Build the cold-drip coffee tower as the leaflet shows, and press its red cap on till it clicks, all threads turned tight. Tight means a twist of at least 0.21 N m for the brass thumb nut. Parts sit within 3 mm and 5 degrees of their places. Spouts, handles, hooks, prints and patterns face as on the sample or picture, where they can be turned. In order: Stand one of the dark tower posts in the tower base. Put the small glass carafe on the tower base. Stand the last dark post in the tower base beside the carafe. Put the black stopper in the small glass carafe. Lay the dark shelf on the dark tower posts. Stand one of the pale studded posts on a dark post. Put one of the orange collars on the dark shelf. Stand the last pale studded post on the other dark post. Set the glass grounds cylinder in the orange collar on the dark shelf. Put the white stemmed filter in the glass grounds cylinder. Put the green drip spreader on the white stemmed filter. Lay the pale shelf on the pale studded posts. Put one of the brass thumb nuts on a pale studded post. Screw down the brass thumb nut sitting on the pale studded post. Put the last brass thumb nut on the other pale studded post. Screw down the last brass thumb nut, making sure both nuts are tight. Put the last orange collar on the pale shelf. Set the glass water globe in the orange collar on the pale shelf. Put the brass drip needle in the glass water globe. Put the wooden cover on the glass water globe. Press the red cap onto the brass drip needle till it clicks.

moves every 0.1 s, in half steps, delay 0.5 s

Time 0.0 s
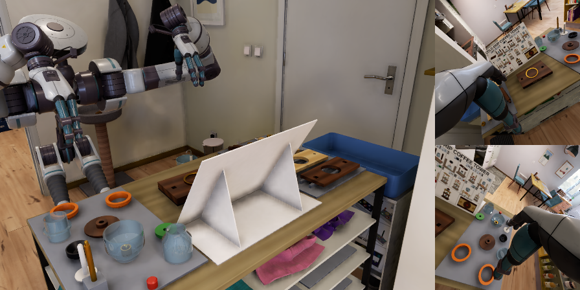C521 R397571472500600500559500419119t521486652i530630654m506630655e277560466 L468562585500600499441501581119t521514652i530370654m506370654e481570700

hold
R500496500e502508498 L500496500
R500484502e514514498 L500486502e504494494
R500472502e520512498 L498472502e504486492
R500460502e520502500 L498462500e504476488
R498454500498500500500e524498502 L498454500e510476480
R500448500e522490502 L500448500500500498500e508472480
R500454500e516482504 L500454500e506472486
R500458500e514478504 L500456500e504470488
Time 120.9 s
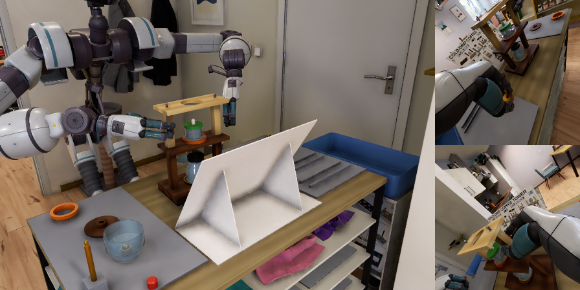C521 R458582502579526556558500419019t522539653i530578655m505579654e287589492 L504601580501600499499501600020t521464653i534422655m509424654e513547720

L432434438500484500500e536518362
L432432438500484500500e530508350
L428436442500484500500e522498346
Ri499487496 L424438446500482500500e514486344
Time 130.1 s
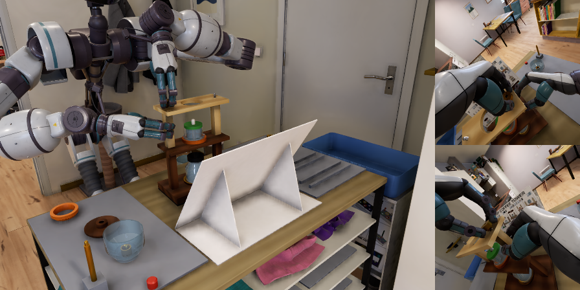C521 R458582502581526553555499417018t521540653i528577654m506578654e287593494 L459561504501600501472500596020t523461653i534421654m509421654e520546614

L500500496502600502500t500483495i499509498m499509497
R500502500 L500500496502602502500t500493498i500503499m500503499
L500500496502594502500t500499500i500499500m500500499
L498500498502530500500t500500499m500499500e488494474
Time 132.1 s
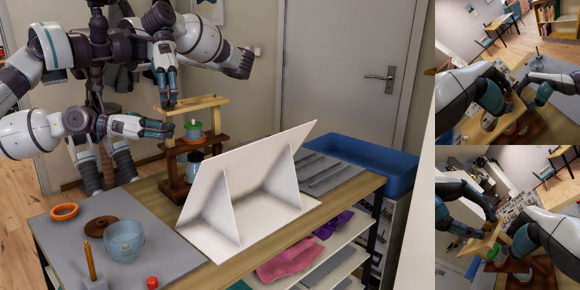C521 R458582502581526553555500417018t521540653i528577654m506578654e287593494 L459560504499600500455500589025t521465653i534419655m509419654e517553609

hold
Lt503470488i498515495m500515494
L502498500502530500500t503472490i498514496m500514495e522472534
L502500500502570500500t503474491i498513496m499512495e538474566
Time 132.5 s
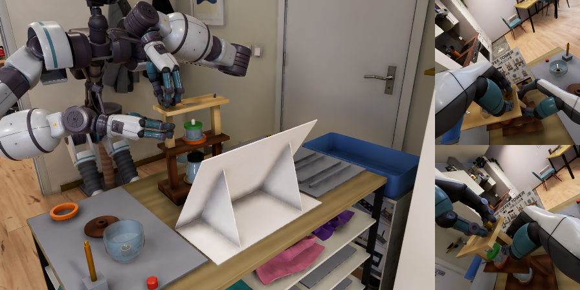C521 R458582502581526553555500417018t521540653i528577654m506578654e287593494 L459561504499600499428500570019t522461652i534421654m509421653e514549602

L504500504500592500500t502476492i498512497m499512496e534512572
L504500504498596502500t501478493i498511497m499510496
L504500500498596502500t501480493i498510497
L504500498500596504500t501481494i498509497m500509496
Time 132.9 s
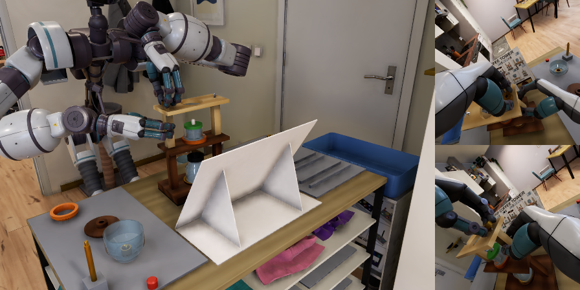C521 R458582502581526553555500417018t521540653i528577654m506578654e287593494 L458561503500600499430500571019t522461652i534421654m509421653e515547604

L504500498500596504500t500482495m500508497
L504500498500594504500t500481494m500509496
L504500498500596502500t500479493i499511497
L504500496500598502500
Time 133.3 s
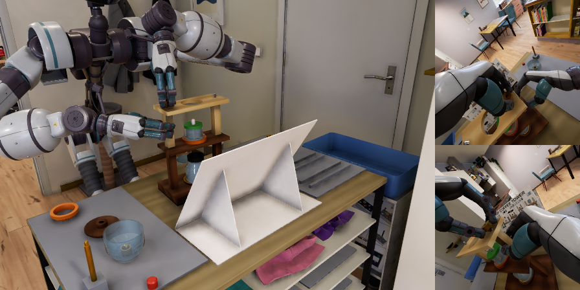C521 R458582502581526553555500416018t521540653i528577654m506578654e287593494 L459561504501600500486500599020t522461652i534421654m508421654e521550616

L502500496500602502500t500486496i499507498m500506498
L502500496500602502500t500497499i499502499m500502499
L500498496502578500500t500501500i499500500m500499500
L496498496502506500500i499500500e496490490
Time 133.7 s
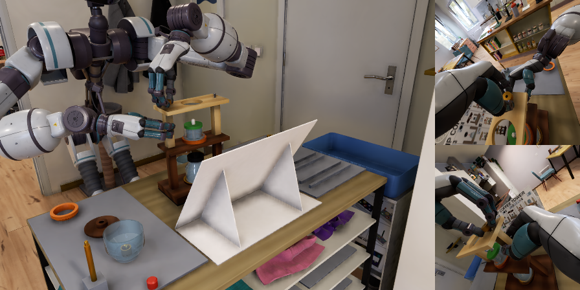C521 R458582502581526553555500416018t521540653i528577654m506578654e287593494 L459561504501600500552500585020t522461653i533421654m508421654e520555616

L496498500502438498500t499501500i500499500m500499500
L500498506502404500500m500499500
L500498504500398500500t500503500i500497500m500496500
L498500500498400500500t500504500i500496500m500497500
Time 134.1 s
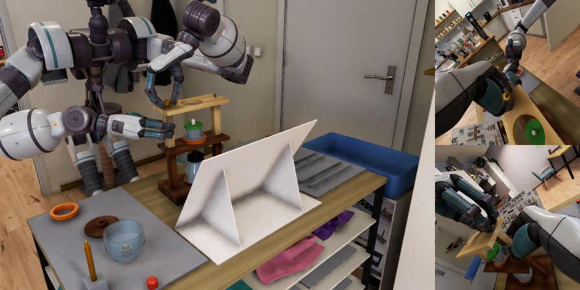C521 R458582502581526553555500416018t521540653i528577654m506578654e287593494 L460561503500600498595501531022t523462653i534420654m508420654e513557603

L496500498496404500500i500497500e510508528
L498500500496404500500t500502500i500499500
Rt503533487i502473489m500489495 L498500500498404500500t499498500i500501500
L498498500498402498500t499496500i500504500m501504500
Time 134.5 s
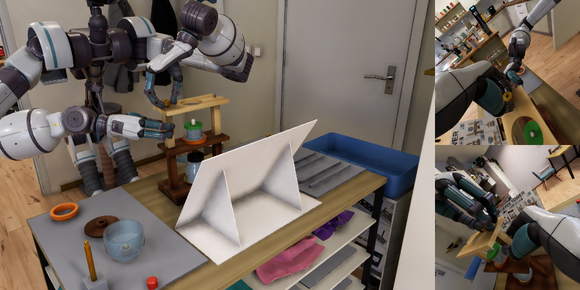C521 R458582502581526553555500417018t521540653i528577654m506578654e287593494 L459560503501600501580499560025t522464653i534418654m508419654e517556610

R500502500 L496500500500400498500
Ri497475489 L496500498500398498500t500501500i500504500
L496500498500412498500i500504500m500503500e470474432
L498502498500480498500t501496499i500501500m500501500e500462492
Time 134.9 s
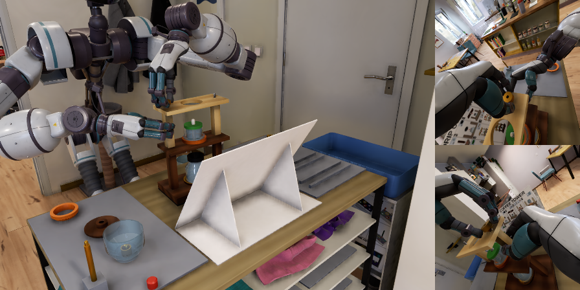C521 R458582502581526553555500417018t521540653i528577654m506578654e287593494 L459560503500600500513500599032t522468653i534415654m508416654e520554616

L500504500500552498500t502484496i499505498m499505498
L506500504500588498500t503471491i498511496m499511495
L506502504500594500500t504465487i498515495m499515493e520540552
L502500498500596502500i498515495m499515494
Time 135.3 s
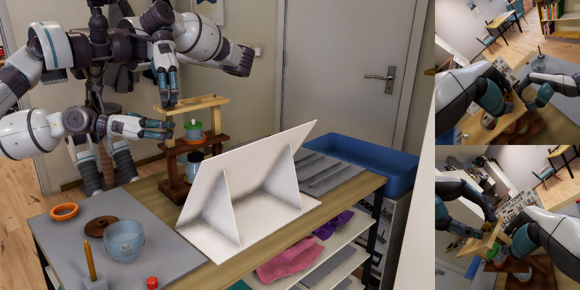C521 R458582502581526553555500417018t522539653i531577654m505578654e287593494 L459560504499600500445499583027t520467653i534419654m509420654e516550605

L500500496500596502500i498516495m499515494
L500500496498596502500t502468488
L502500498500598504500t502469488i498515495m500514494
L502500498500600504500t502472490i498514496m500512495
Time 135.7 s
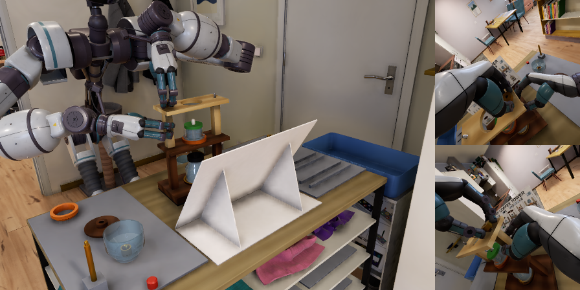C521 R458582502581526553555500416018t521540653i530577654m505578654e287593494 L459561504501600500476500597020t522462652i533421654m509422653e520550615

L500500496500600502500t501475492i498512497m500511496
L500500496502600502500t500488497i499506499m500505498
L498500496502602500500t500500499i500500499m500501500
L498500496502552500500t500501500m500500499e478490458
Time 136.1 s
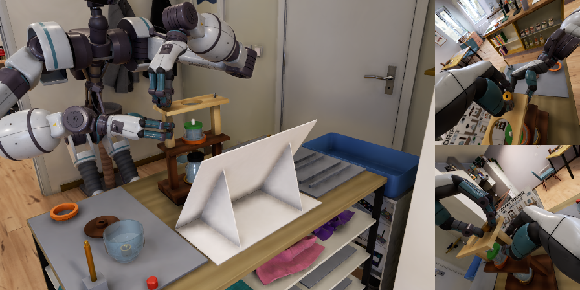C521 R458582502581526553555500416018t521540653i530577654m505578654e287593494 L459561504501600500543500590019t522462652i534422654m508423653e520556616

L498498498502474500500i500499500
L502498504500418500500t499499500i500499500m500499500
L502500506498402500500t500500499i500498500m500498500
L500500504498400500500t501503499i500496499m499495500
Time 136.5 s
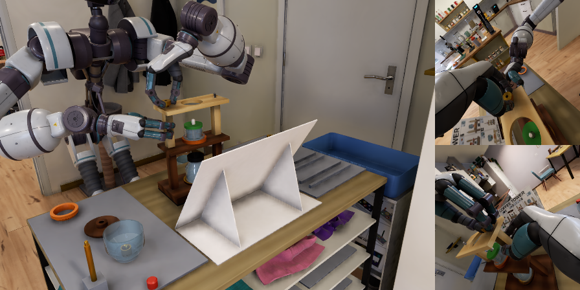C521 R458582502581526553555500416018t521540653i530577654m505578654e287593494 L459561504500600499588500548020t522462653i534421654m509422654e516558607

L496500500498402500500i500496500e520494542
L496500498498404500500i500498500m500498500e506508518
L498500500498404500500t499502501i500500501m501499501
L498500500498402500500t499499501i499500501m501501501
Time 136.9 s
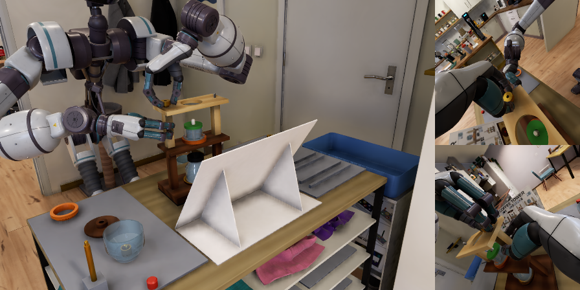C521 R458582502581526553555500417018t521539653i530577654m505578654e287593494 L459561503501600500581499559024t522465653i534419654m509421653e518556611

L498502500498400498500t499498501i499503501m501503501
L496500498500400498500t499497500i500504500m500504500
L496498498500398498500t500496500i500505500m500504500
L496500498500436498500t500498500i500501500m500501500e484460456
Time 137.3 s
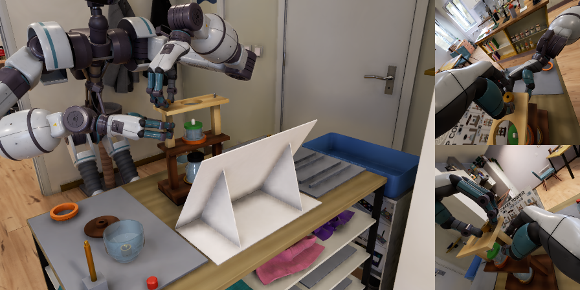C521 R458582502581526553555500417018t521539653i530577654m505578654e287593494 L459561503500600500532499595031t523468652i534415654m508417653e520556616

L498502498500512496500t501488497i499505498m500504498e514462518
L504502502500572498500t503476492i499511496m499511495
Ri499473489 L506502504500592500500t504466487i498515495m499516493e524536560
L504502500500594502500
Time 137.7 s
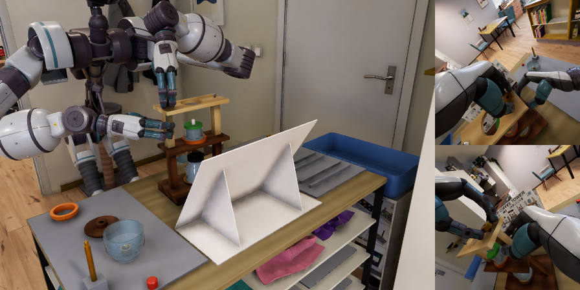C521 R458582502581526553555500417018t521540653i530577654m505578654e287593494 L459560504499600500454499589027t521467653i534418655m509420654e516552606

L500500496500596502500t501468488i498515495m499516493
L500500496500598502500
L502500498500598502500m500515494
L502500498500598502500t500471490i498513496m500514495
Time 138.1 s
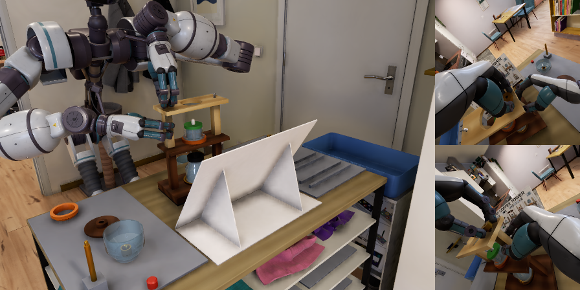C521 R458582502581526553555500416018t521540653i530577654m505578654e287593494 L459561504501600500466500594020t523463652i534422653m509422653e519550613

L502500496500598504500t499473491m500513495
L500500496502600504500t499480494i498509498m500510496
L500500496502602502500t500493498i499503499m500504498
L498500496500590500500t500500499i500500499m500500499
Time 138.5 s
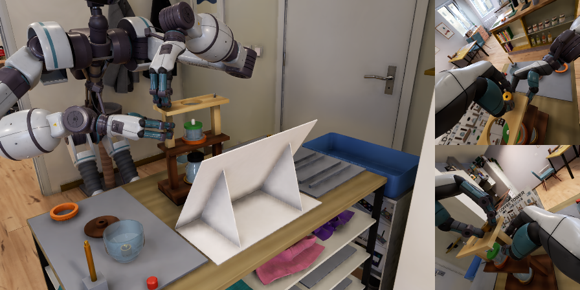C521 R458582502581526553555500416018t521540653i530577654m505578654e287593494 L459561504501600500534499594019t524462652i534422653m508423653e520555617

L498500496500522500500t500501500e492492482
L500498500502448500500i500499500m500499500
L502498504502408500500t499500500m500499500
L500500504500400500500t500502499i500497500m500497500
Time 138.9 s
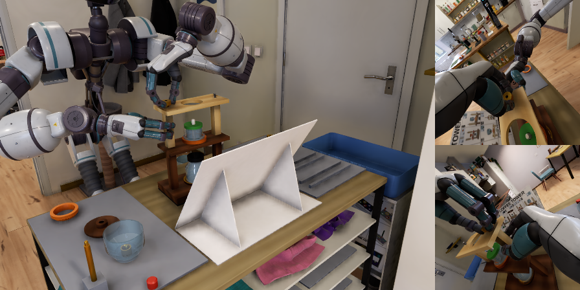C521 R458582502581526553555500416018t521540653i530577654m505578654e287593494 L459561504500600499587500549020t524462653i534422654m509422654e515558606

L498500502498400500500t500503499i500497500m500496500
L496500500496402500500i500497500e512510532
L496500500498404500500i500499500e500516508
L498502500498404500500t498502501i499498501m500499501
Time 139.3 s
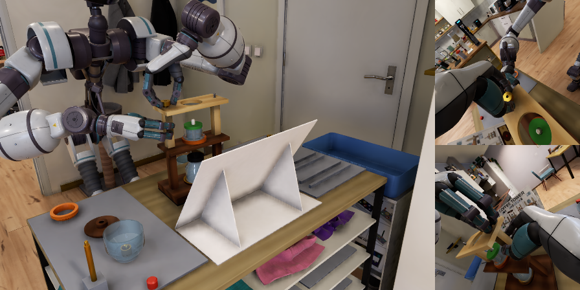C521 R458582502581525553555500417018t521539653i530577654m505578654e287593494 L459561503501600500587499549024t524465653i535420654m509421653e516557609

L498500498498402498500t498498502i499502501m500503501
L498502500498400498500i499503501
L496500500500400498500t499496500i500505500m500505500
L496500498500402498500i500502500m500501500
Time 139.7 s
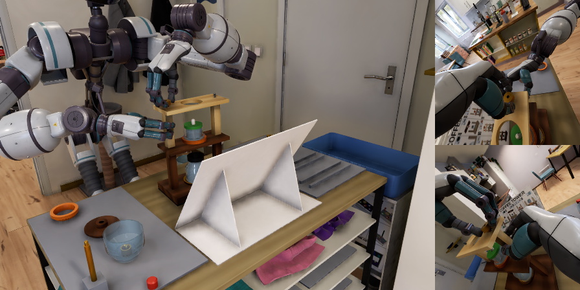C521 R458582502581526553555500417018t521539653i530577654m505578654e287593494 L459560503501600500541499591030t523468652i535417654m509418654e520556616

L496500498500430496500t501492498i500503499m500502499
Lt502481495i499508498m500507497
Lt504470490i498513495m499514494
Lt504467488i498515495m499516493
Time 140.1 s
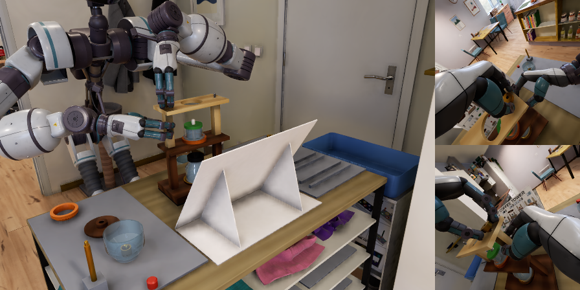C521 R458582502581526553555500417018t521539653i530577654m505578654e287593494 L459561504499600500464500593028t521467654i533418655m509420655e517554608

L502498500i498515495m499516493
Lt503474491i498512496m500513494
L500498498500504500500t502479493i498509497m500511496e506486506
L500500500500536500500t502478493e528466542
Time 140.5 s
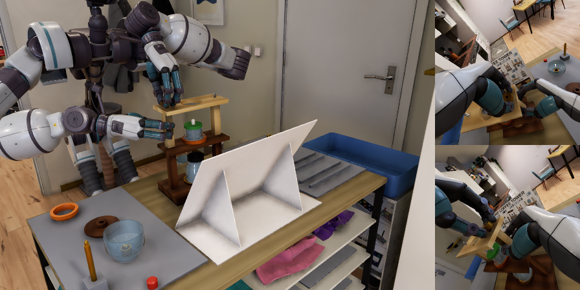C521 R458582502581526553555500417018t521539653i530577654m505578654e287593494 L458561503500600499430500572021t521463653i534422654m509421654e513552601

L502500502500572500500t502479494e540478572
L504500502500590502500m499510496e532516570
Rt504533487i499473488m502489496 L504500502500594502500t501481494i499508498
L502500498500594502500t501482495m499509497
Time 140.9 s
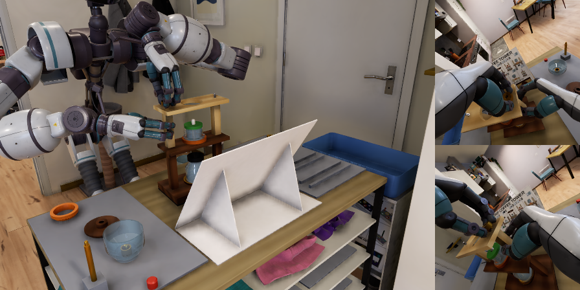C521 R458582502581526553555500417018t521540653i530577654m505578654e287593494 L458561504500600500431500572020t521462653i534422654m509422654e513552601

L502500498498594502500m500508497
L502500498498596504500t500482495
L502500500500596504500t500483495
L502500498500596502500t499484495i499507498
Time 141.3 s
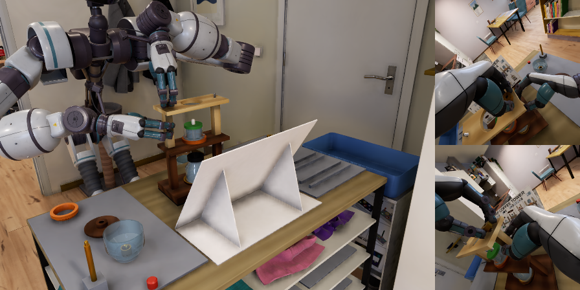C521 R458582502581526553555500416018t521540653i530577654m505578654e287593494 L459561504501600500474500596020t522463653i533422654m509422654e520551614

L500502496500598502500m500507497
L500500496500600502500t499492498i499503499m500504499
L500500498502602500500t500500501i499500500m500501500
L500500498502558500500t500501500i500499500m500499500
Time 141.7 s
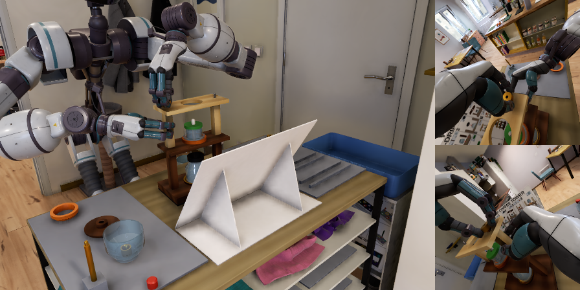C521 R458582502581526553555500416018t522539653i532577654m507578654e287593494 L459561504501600499533500595020t522463653i534422654m509422654e520555617

L500498496502480500500
L502498500502424500500t499500500i500499500m500499500
L502498506500404500500t500501500m500499500
L500500504500400500500t500504500i500496500m500495500
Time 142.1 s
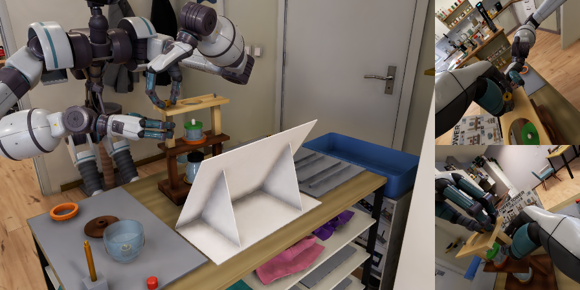C521 R458582502581526553555500416018t522539653i532577654m507578654e287593494 L459561504500600498590501543021t522463653i534421654m509422655e514558605

L498500500498402500500t500505500i500495500m500494500e524480548
L496500498498404500500t499503500
L496500502498406500500i500499500
L496500502498404500500t499495500i500504500m500504500
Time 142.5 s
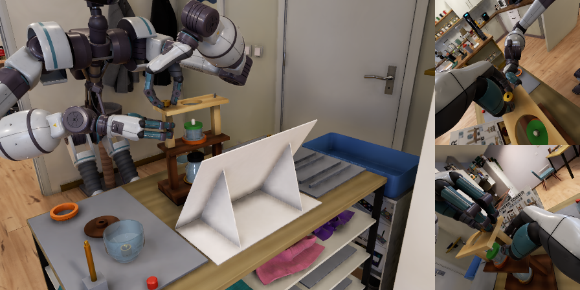C521 R458582502581526553555500417018t522539653i532576654m507578654e287593494 L459561503501600500581500559025t522465653i534419655m509421654e517558611

L498500502498402500500t500493500i500505500m500505500
L498500500498402498500i500505500m500505500
L496500498500400498500t501498500i500501500m500501500e472470432
L496502498500430498500t502488497i499504499m500504498e478462448
